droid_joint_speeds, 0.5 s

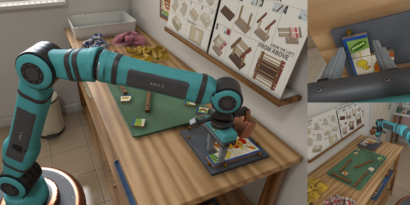R joints 47 20 80 0 80 -31, 603 -580 48, 0 0 -100, 27 96 0, 52. Camera 69 -945 646, 51 67 -55, 80 -61 0

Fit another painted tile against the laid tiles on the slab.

[-0.33, -0.21, 0.21, 0.00, -0.01, 0.43, 0.49]
